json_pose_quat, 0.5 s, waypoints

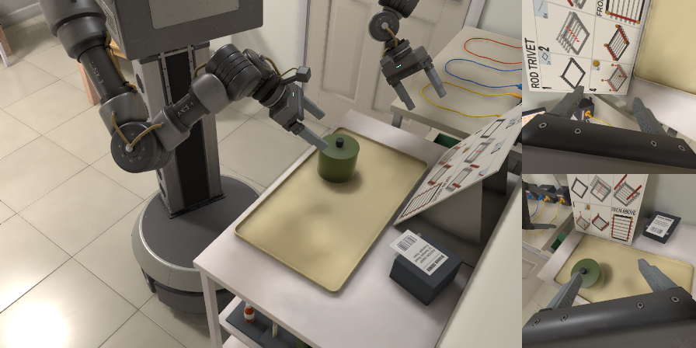R 449 140 915, 40 64 -66, 85 -53 0, 100. L 448 464 884, 68 23 -69, -66 -21 -72, 86. Base. Camera 1094 -374 1545, -63 36 -69, 49 87 0
{"right": {"position": [0.449, 0.140, 0.915], "rotation": [0.201, -0.796, -0.443, -0.361], "gripper": 0.100}, "left": {"position": [0.448, 0.464, 0.884], "rotation": [0.321, -0.744, 0.541, -0.226], "gripper": 0.086}, "base": [0.000, 0.000, 0.000]}

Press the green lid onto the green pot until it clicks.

{"done": true}
